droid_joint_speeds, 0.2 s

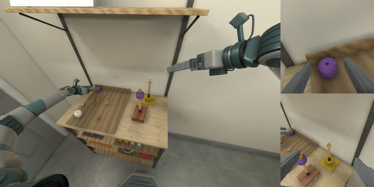R joints 82 48 -43 140 -106 89 62, 538 -137 1302, 67 45 -59, 47 -87 -14, 128. L joints 44 60 -54 72 -87 21 -25, 789 535 919, 82 -23 -53, -27 -96 0, 78. Torso joints 781. Base. Camera 138 10 1511, 72 8 -69, 11 -99 0

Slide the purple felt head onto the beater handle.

[0.00, 0.00, 0.00, 0.00, 0.00, 0.00, 0.00, 0.00, 0.00, 0.00, 0.00, 0.00, -0.01, 0.00, 0.02, 0.39, 0.000, 0.000, 0.000, 0.00]
